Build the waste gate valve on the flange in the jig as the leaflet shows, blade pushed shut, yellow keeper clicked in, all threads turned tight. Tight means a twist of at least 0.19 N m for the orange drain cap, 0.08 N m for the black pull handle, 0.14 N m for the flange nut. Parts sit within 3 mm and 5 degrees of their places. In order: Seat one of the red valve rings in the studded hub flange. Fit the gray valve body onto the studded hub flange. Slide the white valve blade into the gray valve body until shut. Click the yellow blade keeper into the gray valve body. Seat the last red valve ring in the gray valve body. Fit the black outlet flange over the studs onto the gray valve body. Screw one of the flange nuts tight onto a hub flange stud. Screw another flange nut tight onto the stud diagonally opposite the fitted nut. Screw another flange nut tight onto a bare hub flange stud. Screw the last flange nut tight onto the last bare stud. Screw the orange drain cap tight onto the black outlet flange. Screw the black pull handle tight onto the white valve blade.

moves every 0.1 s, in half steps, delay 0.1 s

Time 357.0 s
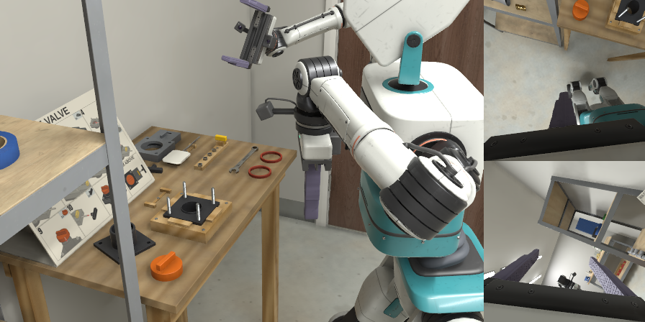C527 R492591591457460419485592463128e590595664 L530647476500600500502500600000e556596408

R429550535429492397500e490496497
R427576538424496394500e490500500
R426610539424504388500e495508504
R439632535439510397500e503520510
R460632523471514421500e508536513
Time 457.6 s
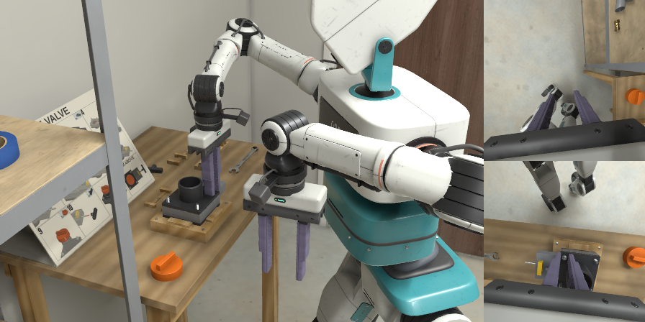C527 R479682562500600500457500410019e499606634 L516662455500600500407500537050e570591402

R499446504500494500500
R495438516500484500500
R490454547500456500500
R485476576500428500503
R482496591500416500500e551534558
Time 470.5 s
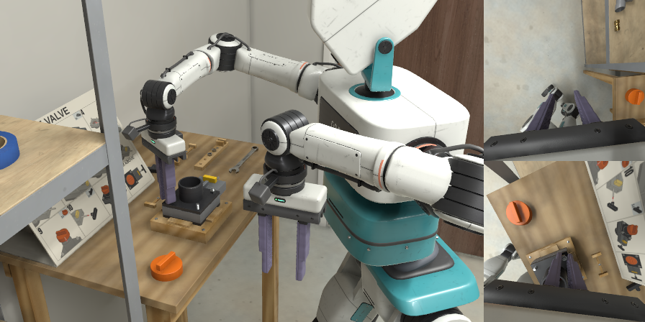C527 R453682551500600500442500581012e487612618 L516662455500600500407500537050e570591402

R500500500500508500500
R500500500500548500500
R500500500500592500500e501490498
R500500500500610500500
R500500500500614500500
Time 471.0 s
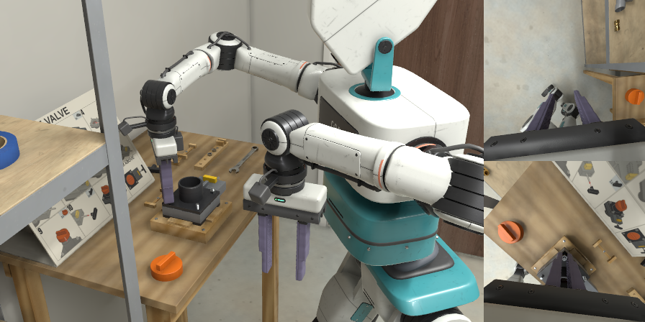C527 R453682552500600500496500600012e487611618 L516662455500600500407500537050e570591402

R500500500500614500500e503488500
R500500500500614500500
R500500500500614500500
R500500500500614500500e502488497
R500500500500614500500
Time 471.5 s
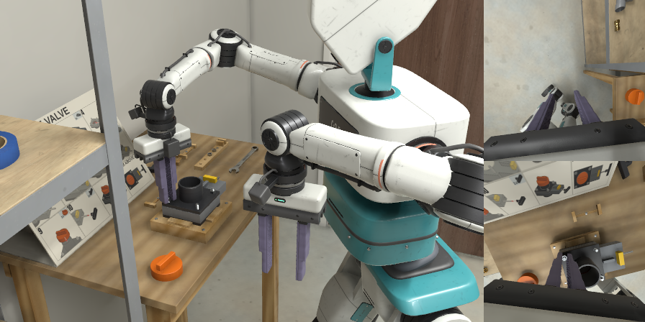C527 R453682552500600500587500550012e488608618 L516662455500600500407500537050e570591402

R500500500500614500500
R500500500500614500500e502486497
R500500500500614500500
R500500500500614500500
R500500500500614500500e504484495
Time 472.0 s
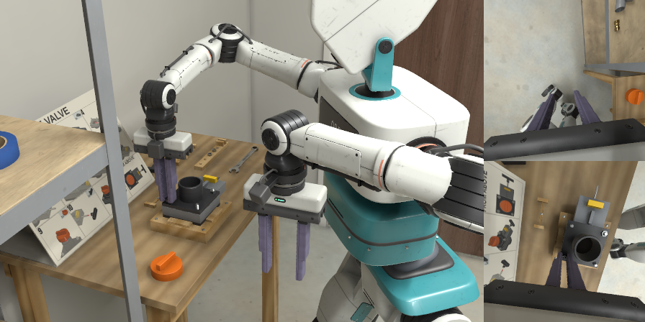C527 R453682552500600500584500446012e488606617 L516662455500600500407500537050e570591402

R500500500500614500500
R500500500500614500500
R500500500500614500500e502486494
R500500500500614500500
R500500500500614500500e503482492
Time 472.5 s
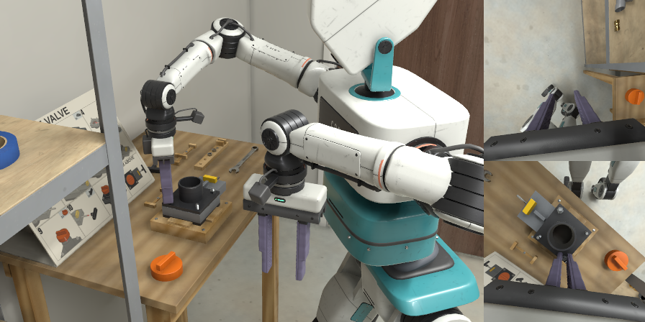C527 R453682552500600500491500400012e489601616 L516662455500600500407500537050e570591402

R500500500500614500500
R500500500500614500500
R500500500500614500500e504480491
R500500500500614500500
R500500500500606500500
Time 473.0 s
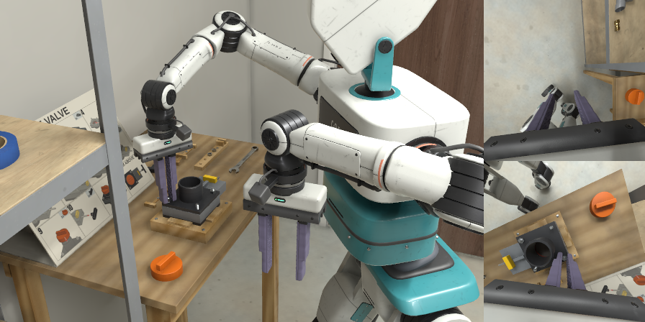C527 R453682552500600500407500462012e490596614 L516662455500600500407500537050e569591402

R500500500500566500500
hold
hold
R500500500500500500500
hold
R500500500500500500510
R500500500500500500507
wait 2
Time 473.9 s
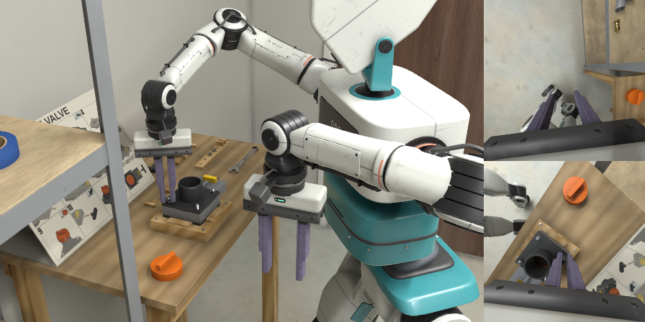C527 R453682552500600500400500491012e491596614 L516662455500600500407500537050e569591402

hold
hold
R500500500500492500500
R500500500500452500500e500502500
R500500500500408500500
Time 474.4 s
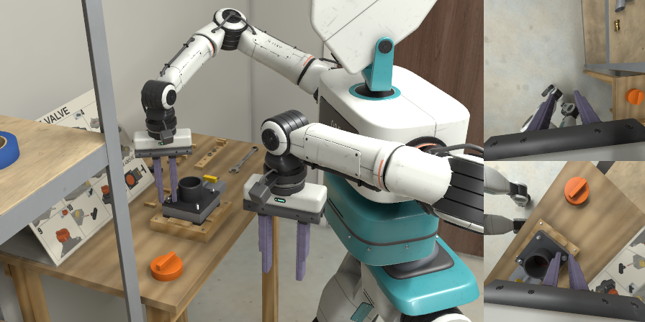C527 R453682552500600500403500475019e491596614 L516662455500600500407500537050e570591402

R500498500500390500500
R500500500500386500500e495516506
R500502500500386500500
R500502500501386498500
R500500500500386500500e496512502
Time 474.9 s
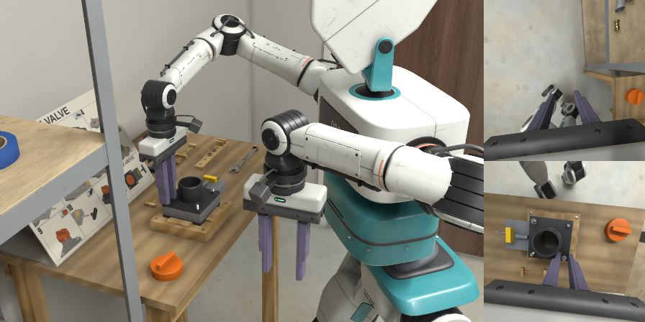C527 R453682552500600500476500403019e489601616 L516662455500600500407500537050e570591402

R500500500500386500500
R500498500502386501500
R500500500500386500500e498512503
R500500500500386500500
R500500500500386500500
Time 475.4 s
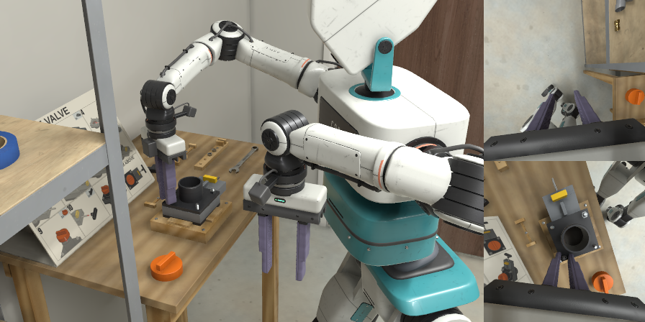C527 R453682551500600500575500434019e489605617 L516662455500600500407500537050e570591402

R500502500500386500500e497508500
R500500500500386500500
R500500500500386500500
R500500500500386500500e498512503
R500500500500386500500
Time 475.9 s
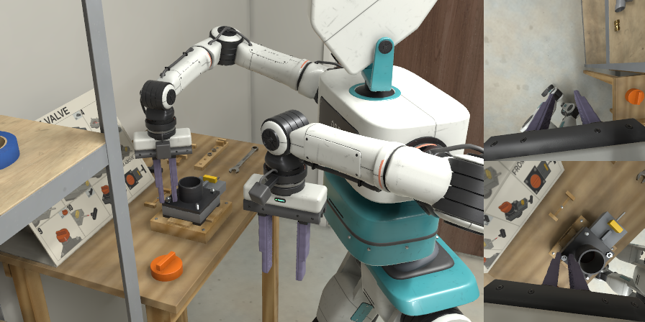C527 R453682551500600500593500536019e488608618 L516662455500600500407500537050e570591402

R500500500500386500500e499508502
R500500500500386500500
R500500500499386502500
R500500500499386502500e500504503
R500500500500386500500
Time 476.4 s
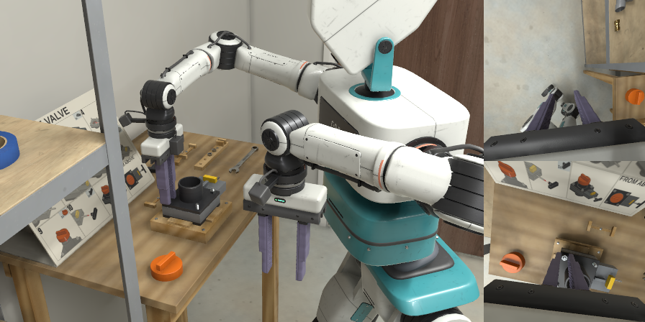C527 R453682552500600500511500599019e487610619 L516662455500600500407500537050e570591402

R500500500500386500500
R500500500500394500500
R500500500500436500500e500500500
R500500500500478500481
hold
